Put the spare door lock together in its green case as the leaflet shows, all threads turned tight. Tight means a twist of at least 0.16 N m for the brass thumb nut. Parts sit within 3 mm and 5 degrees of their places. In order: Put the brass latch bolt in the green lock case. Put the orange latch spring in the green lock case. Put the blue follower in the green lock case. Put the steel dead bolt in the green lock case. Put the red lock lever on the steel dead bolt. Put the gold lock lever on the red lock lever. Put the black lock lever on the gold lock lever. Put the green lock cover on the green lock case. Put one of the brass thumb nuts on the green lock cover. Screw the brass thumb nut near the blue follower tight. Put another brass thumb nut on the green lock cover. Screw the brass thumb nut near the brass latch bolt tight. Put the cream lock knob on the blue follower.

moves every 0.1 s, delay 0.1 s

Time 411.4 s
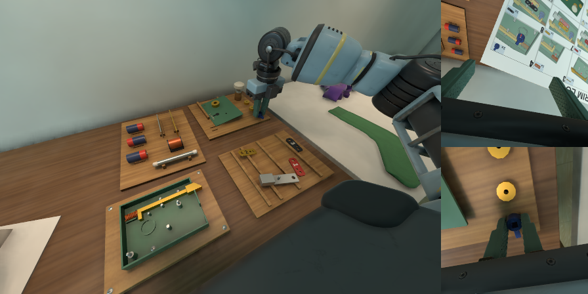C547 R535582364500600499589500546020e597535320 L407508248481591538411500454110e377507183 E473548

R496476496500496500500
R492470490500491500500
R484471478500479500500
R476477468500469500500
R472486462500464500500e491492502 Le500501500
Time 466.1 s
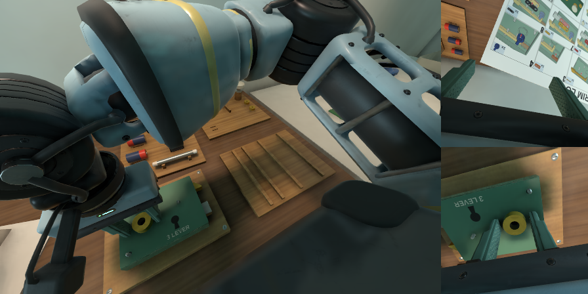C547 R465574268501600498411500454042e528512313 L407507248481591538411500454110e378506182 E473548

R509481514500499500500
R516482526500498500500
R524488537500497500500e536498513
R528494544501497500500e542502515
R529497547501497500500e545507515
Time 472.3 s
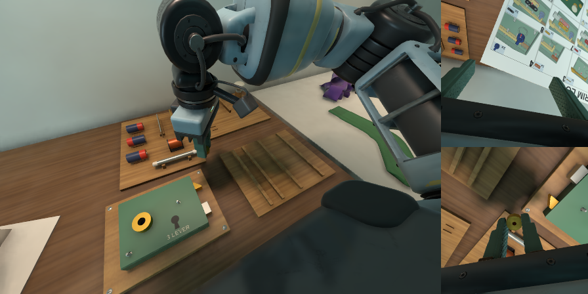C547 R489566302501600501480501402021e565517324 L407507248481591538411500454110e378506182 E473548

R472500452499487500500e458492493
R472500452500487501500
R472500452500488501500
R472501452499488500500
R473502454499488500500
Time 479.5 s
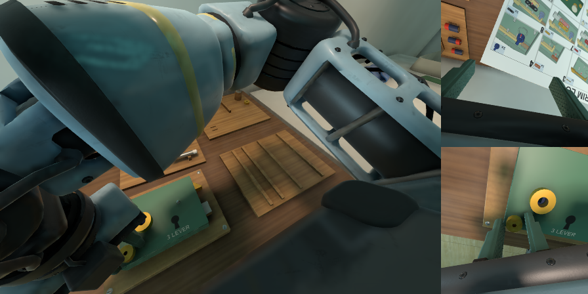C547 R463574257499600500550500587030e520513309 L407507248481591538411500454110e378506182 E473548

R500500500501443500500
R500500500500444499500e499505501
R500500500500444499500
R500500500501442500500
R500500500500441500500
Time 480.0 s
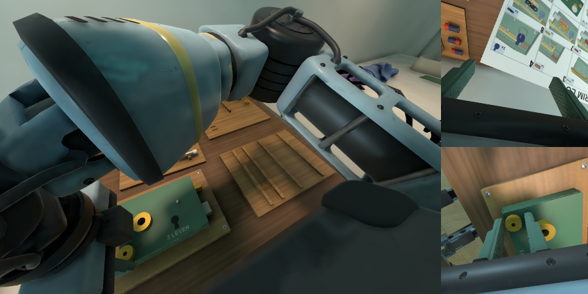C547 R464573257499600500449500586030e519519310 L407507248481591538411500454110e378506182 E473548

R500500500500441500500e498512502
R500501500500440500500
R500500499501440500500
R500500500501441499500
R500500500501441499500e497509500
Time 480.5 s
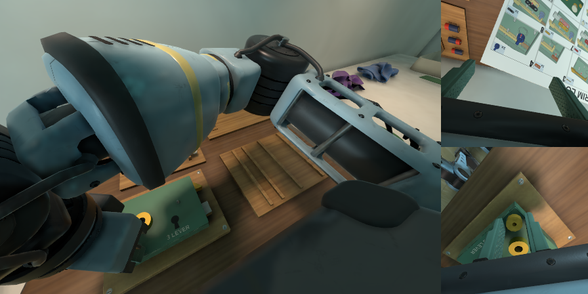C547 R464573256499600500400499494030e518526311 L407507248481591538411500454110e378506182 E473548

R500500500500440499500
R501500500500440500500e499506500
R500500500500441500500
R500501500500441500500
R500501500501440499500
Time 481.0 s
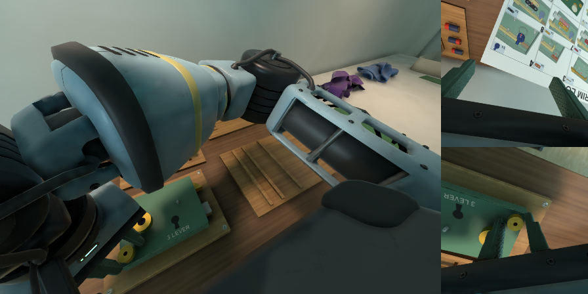C547 R464573257499600499459499409030e517531312 L407507248481591538411500454110e377506182 E473548

R500500500501441500500
R500500500500451500500e501495500
R501500500500464500500e502489500
R500499501501480500500
R500500500500492500500
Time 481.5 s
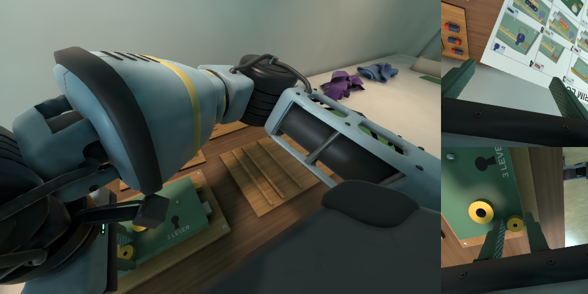C547 R464573257499600499549500413030e517531311 L407507248481591538411500454110e378506182 E473548

hold
hold
R500500500500503500470
R500500500500508500500
R500500501500518500500
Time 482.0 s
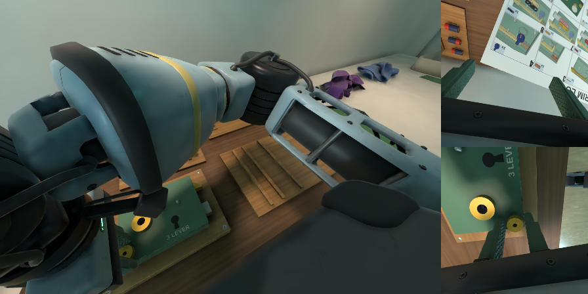C547 R464573256500600499554500416023e517531311 L407507248481591538411500454110e378506182 E473548

R500500501500529500500
R500500501500543500500e502489499
R500500501500554500500
R500500501500559500500
R500500501499560500500
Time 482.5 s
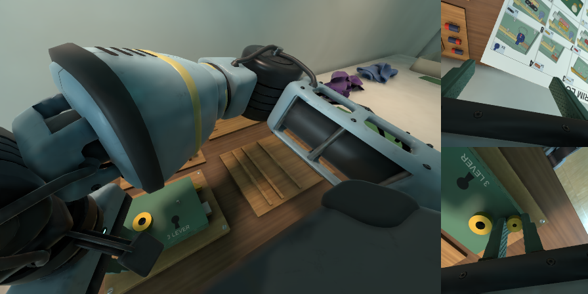C547 R464574257499600499495499400022e518528312 L407508248481591538411500454110e377506182 E473548

R500500501499560500500e503488499 Le501500500
R500500501499560500500
R500500501500560500500
R500500501500561500500
R500500501500561500500e505485499
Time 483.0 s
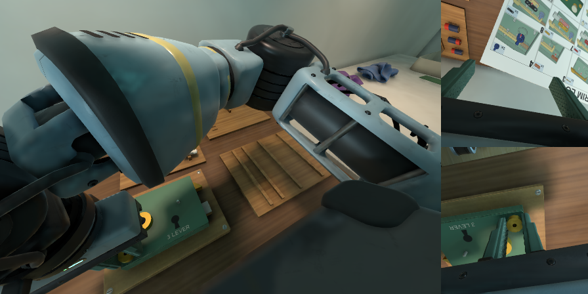C547 R464574256500600499409499458022e519522311 L407508248481591538411500454110e378506182 E473548

R500500502499560500500
R500500502500560500500
R500500501500560500500e503484496
R501500501500561500500
R501500501500560500500e504481494
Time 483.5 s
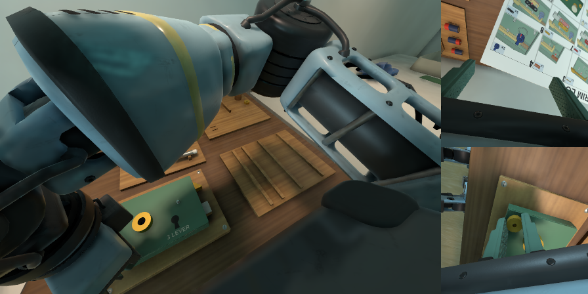C547 R463573256499600499422500562022e520515309 L407507248481591538411500454110e378506182 E473548

R501500501500560500500
R501500501500560500500
R501500501500560499500
R501500501499560499500e503479490
R501500500499560500500
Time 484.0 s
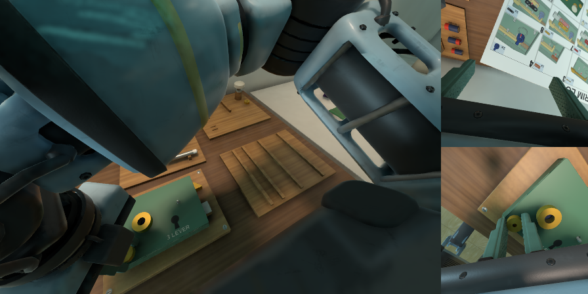C547 R463573256499600499520501598021e522505306 L407507248481591538411500454110e378506182 E473548

R501500500500560500500
R501500500500560500500
R501500500500560500500
R501500500499559500500e502478483
R501500499499557500500
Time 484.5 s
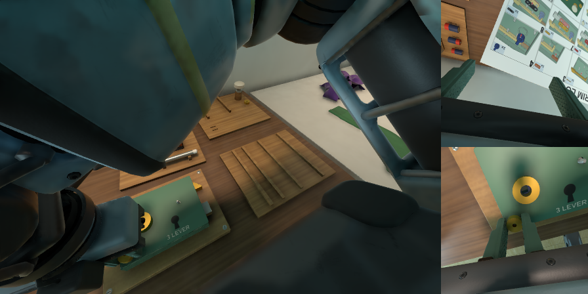C547 R464573257499600500597501526021e524494300 L407507248481591538411500454110e378506182 E473548

R500500499500547500500e500491492
R500500500500533500500e499505503
R500500500499517500500
R500500500499506500500
hold
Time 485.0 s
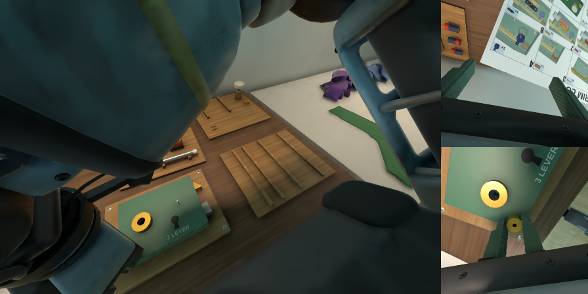C547 R464573257500600500589500455021e524490296 L407507248481591537411500454110e378506182 E473548

hold
R500500500500497500510e499505505
R500500500500492500509e498512510
R500501500500482500500e497524518
R500501500500471500500e496531520
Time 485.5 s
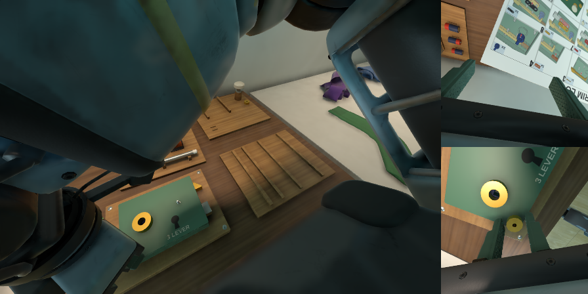C547 R464574257500600500591500459031e524493299 L407507248481591538411500454110e378506182 E473548

R500500500500458500500
R500500500501447500500
R500500500501442500500
R500500500500441500500
R500500500500441500500
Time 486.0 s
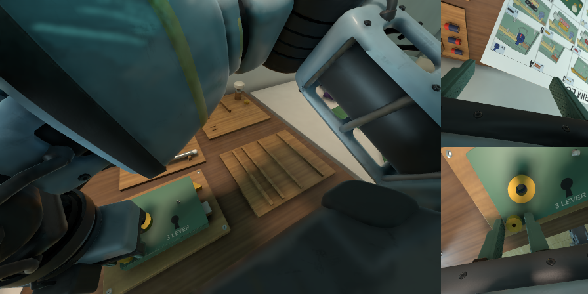C547 R464574257499600500593501537030e522506306 L407507248481591538411500454110e378506182 E473548

R500500500501440500500
R500500500501440500500
R500500500500441500500e498513504
R500500500500441500500
R500500500500441500500
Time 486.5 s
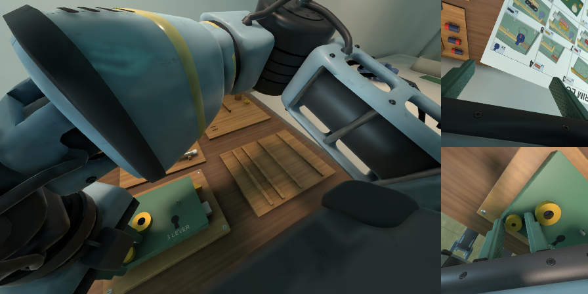C547 R464574257499600499509501600030e520515310 L407507248481591538411500454110e378506182 E473548

R500501500500442500500e497507500
R499500500501444500500
R500500500501444500500
R500500500500442500500
R500500500500441500500e498509501
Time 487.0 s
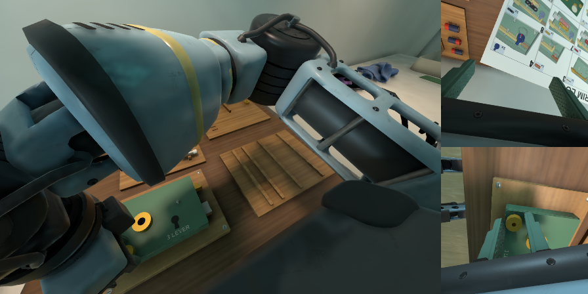C547 R464574257499600499418500557030e519521311 L407507248481591538411500454110e378506182 E473548

R500500500500441500500
R500500500501441500500
R500500500500440500500
R500500500500440500500
R500500500501440500500
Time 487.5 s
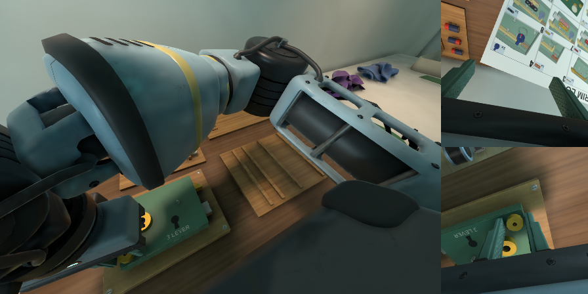C547 R464573257499600499412499453030e518527311 L407507248481591538411500454110e378506182 E473548

R500500500501441500500e497507499
R500501500501441499500
R500500500500440500500
R500500500500441500500
R500500500501451500500
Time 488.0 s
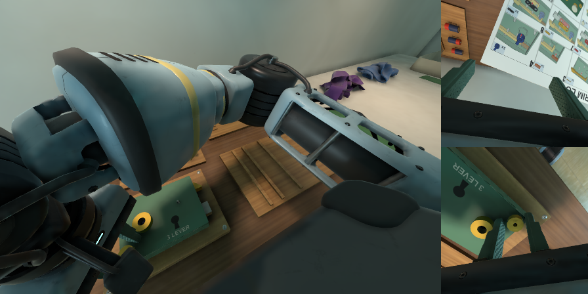C547 R464574257500600499501499400030e517532311 L407507248481591538411500454110e378506182 E473548

R500500500501464500500
R500500500500480500500
R500500500500492500500
hold
hold
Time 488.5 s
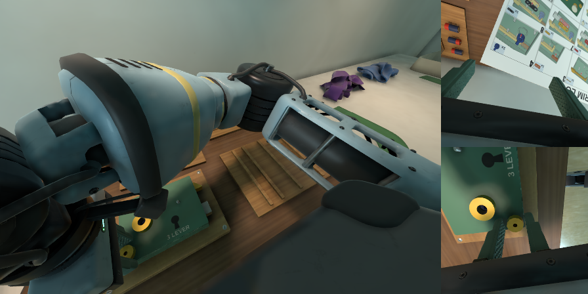C547 R464574257500600499555500416030e516534311 L407507248481591538411500454110e378506182 E473548

R500500500500504500470
R500500500500508500500
R500500500500517500500e502493501
R500500501500529500500e505480501
R500500501500543500500e506475500
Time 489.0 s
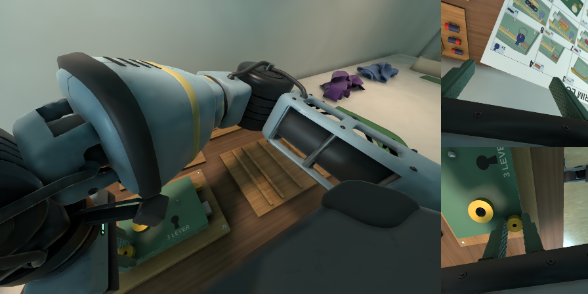C547 R464573256500600500544500410022e516533311 L407507248481591538411500454110e378506182 E473548

R500500501500554500500 Le499500501
R500500501500559500500
R500500501500560500500
R500500501500560500500e503488499
R500500501500560501500
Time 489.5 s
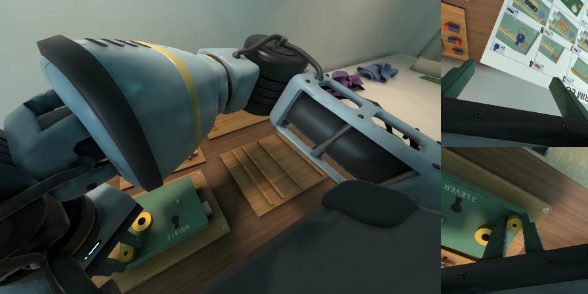C547 R464574256500600500453500412022e518525311 L407508248481591538411500454110e377506182 E473548

R500500501500560501500
R500500501500560500500e503487498
R500500501500558500500
R500500501500556501500e503494500
R500500502500557501500
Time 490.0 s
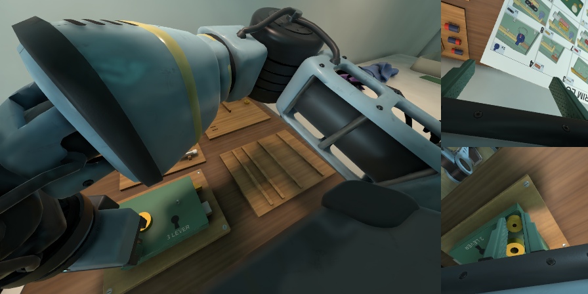C547 R464574256500600499400500500022e519518310 L407507248481591538411500454110e377506183 E473548

R501500501500558500500
R501500501500560500500e504485497
R501500501500560500500
R501501501500560500500
R501501501500560500500e504481494
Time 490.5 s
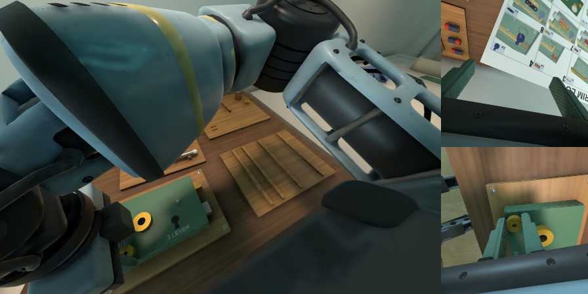C547 R464574256500600499452501588022e521512309 L407507248481591538411500454110e378506183 E473548

R501501501500560500500
R501501501500560500500
R501501500500560500500
R501501500500560500500e503479489
R501501500500559500500
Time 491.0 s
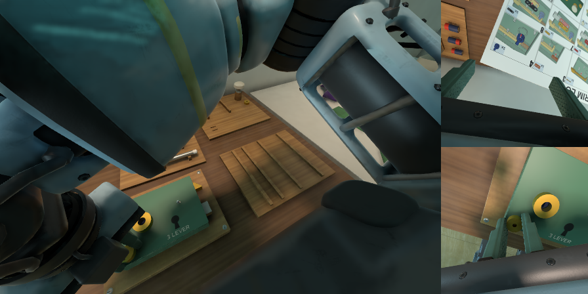C547 R463574257500600500557501582022e522503305 L407508248481591538411500454110e377506182 E473548

R501501500500559500500
R501501500500559500500
R501501500500559500500
R501501500500549500500e502488490
R500501500500536500500e501500500
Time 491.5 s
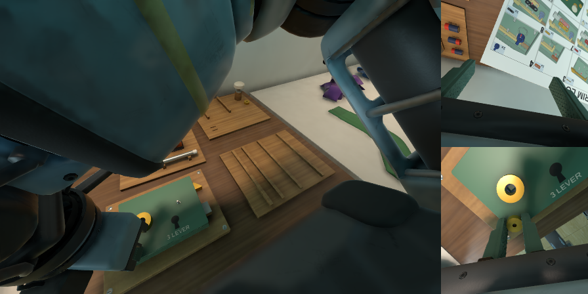C547 R464574257500600500599500488022e523493298 L407508248481591538411500454110e377506182 E473548

R500501500500521500500
Re500504504
hold
hold
R500501500500497500510
